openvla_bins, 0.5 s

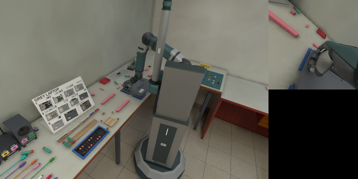R -77 6 1542, -8 82 57, -80 -39 45, 4, tips 18 33 106, 19 59 108, 7 45 62. Base. Camera 1737, 5 -81 -58

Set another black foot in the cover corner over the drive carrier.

128 128 128 128 128 128 26 128 123 130 127 136 130 128 128 128 128 128 128
